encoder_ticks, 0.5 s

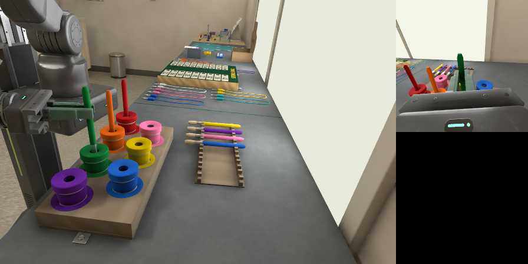R joints 72 55 98 76 93 -154, 356 -257 177, 85 52 -6, 52 -85 0, 12. Torso joints 458. Camera 693 -635 382, -23 86 -46, 95 30 7
2865,2675,3163,2918,3101,299,12,458

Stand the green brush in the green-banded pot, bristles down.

2863,2741,3146,2916,3087,253,11,458
